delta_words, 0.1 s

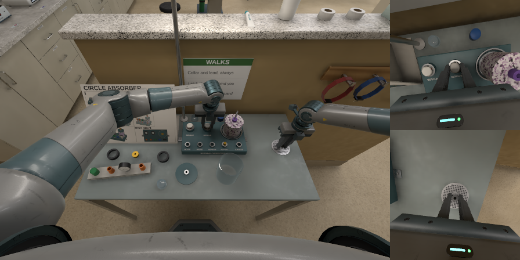R 439 731 412, 0 100 0, 100 0 0, 21. L 62 677 499, 0 99 14, 100 0 0, 32. Base. Head 0 55. Camera 750, 0 82 57, 100 0 0

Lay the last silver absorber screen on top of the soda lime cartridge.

R left 12 up 25 away 4 close 2 L right 0 cw 1 open 14 B500500500
